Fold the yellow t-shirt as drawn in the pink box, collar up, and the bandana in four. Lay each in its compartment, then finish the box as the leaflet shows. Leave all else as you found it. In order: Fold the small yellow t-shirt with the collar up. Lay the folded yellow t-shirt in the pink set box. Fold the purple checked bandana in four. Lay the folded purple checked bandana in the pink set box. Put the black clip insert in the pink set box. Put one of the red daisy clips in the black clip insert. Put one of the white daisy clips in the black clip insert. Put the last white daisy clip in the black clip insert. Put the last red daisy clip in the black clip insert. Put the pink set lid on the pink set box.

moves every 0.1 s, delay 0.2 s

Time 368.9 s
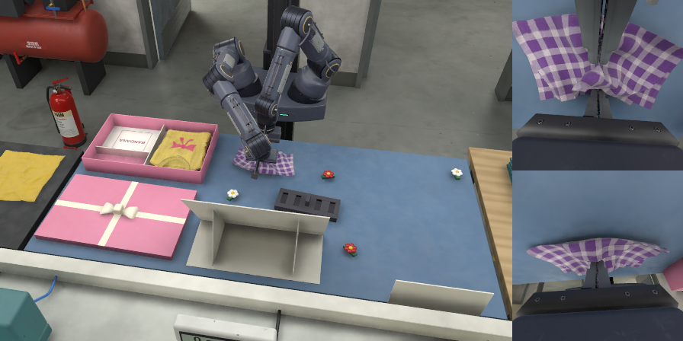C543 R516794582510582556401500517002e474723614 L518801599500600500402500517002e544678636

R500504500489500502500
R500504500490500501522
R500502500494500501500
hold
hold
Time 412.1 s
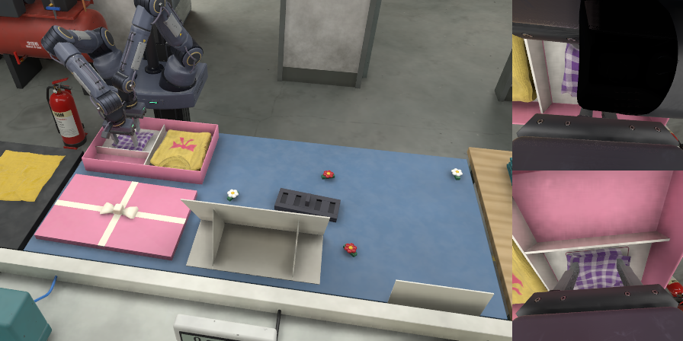C543 R379792607504598520402500517070e326702644 L384792628501600502402500517013e413670661

R497475496498500500500 L510475503499502500509
R496475496497500500500 L514475503499503500500
R495476496497500501490 L517476503499503500505
R494477495497500501500 L519478502500504500500
R493479495497500501496 L520480501500505500506
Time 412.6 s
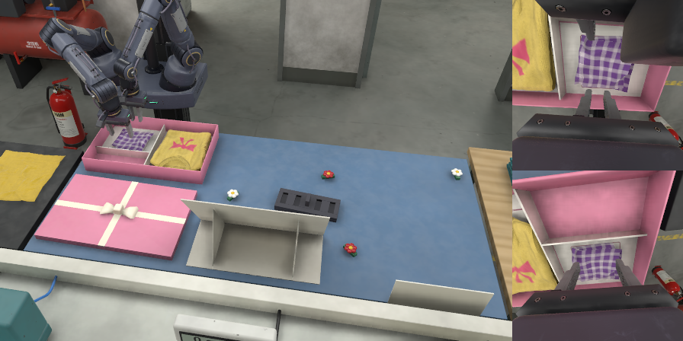C543 R378779604503599517402500517060e325696648 L389779628500600500402500520026e422664669

R492482495496500500500 L520483500499506500500
R492485495496500500496 L521485499499506500506
R490486496496500501500 L522486498500508500500
R490488497496500501496 L521487497500510500506
R487488497496500501500 L523488496500513499500
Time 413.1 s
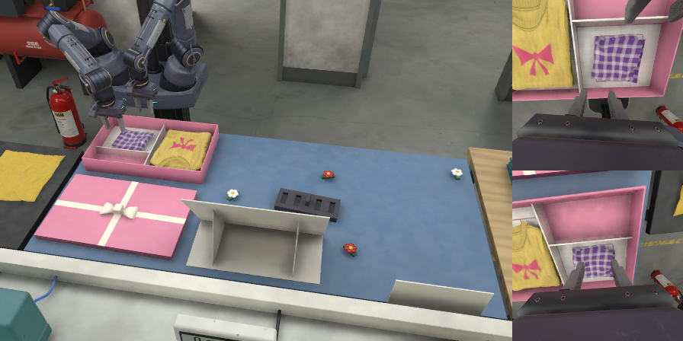C543 R374770601502599511402500517049e323691652 L399770628500600499404500530039e435661676

R486489497496500501497 L524490497500515499507
R486491497496500501500 L525491497500516500500
R486493497496500501500 L525493497500516500503
R488495499496500500500 L520495497500513500500
R490497500497500500500 L514497498500510499500
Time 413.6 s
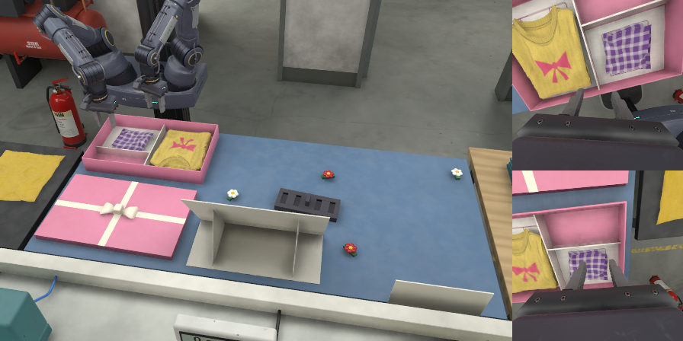C543 R367765599500600503402499517042e320687656 L412765626500600500415500552055e445661680

R494498500 L508498499
R498499500500500501497 L503499501500502500500
R500499501500500500497
L500499501
hold
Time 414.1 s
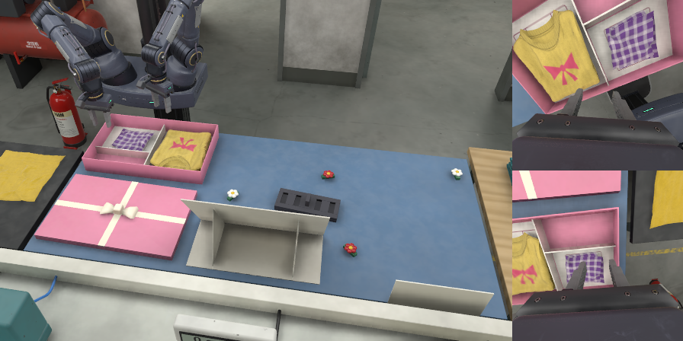C543 R364764599499600500402499517041e318685658 L417764625500600500422500562055e449661681

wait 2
R500497501 L500498501
R500491501e500493499 L500491501e498491500
R500482501e500484499 L500482501e498482500
R500474501e500477499 L499474501e500477500
R499472501e501477500 L499472501e502477501
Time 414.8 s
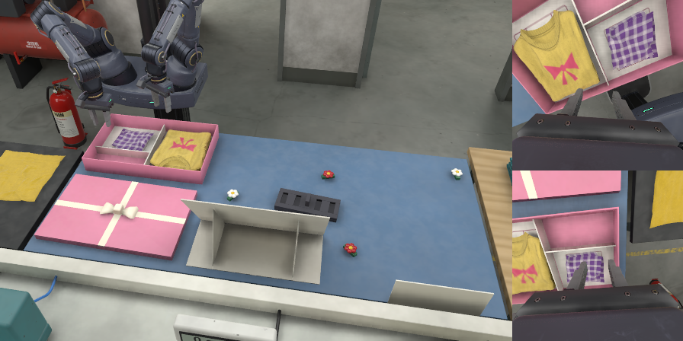C543 R364763599500600500402500517039e317684658 L417763625500600500422500562055e449660682

R500474501e501477500 L500474501e501478501
R500477501e501479499 L500478501e499478500
R500480501e500480498 L500481501e498478498
R500486501e500483497 L500486501e496480496
hold
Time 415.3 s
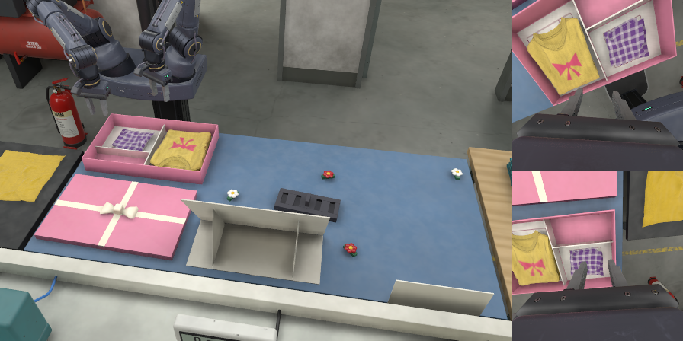C543 R364750599500600500402500517039e318672659 L417750625500600500422500562055e450648682

R499499501
hold
hold
hold
R500499501 B500501500
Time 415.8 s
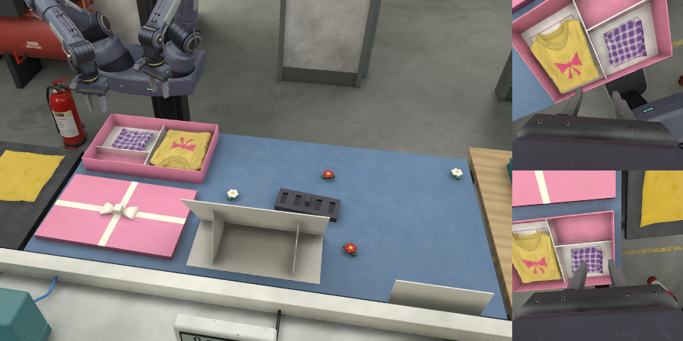C543 R364747599500600500402500517039e317668658 L417747625500600500422500562055e449643681

B501504500
B502510500
B503516500
B504522500
B506528500
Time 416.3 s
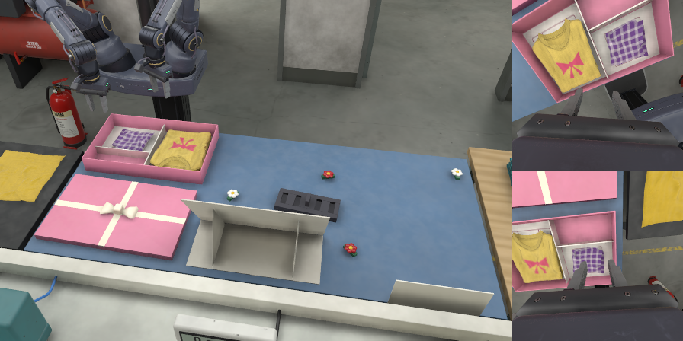C543 R366746598500600500402500517039e319668658 L419746624500600500422500562055e450643681

B507534500
B508540500
B509545500
B510550500
B511555500
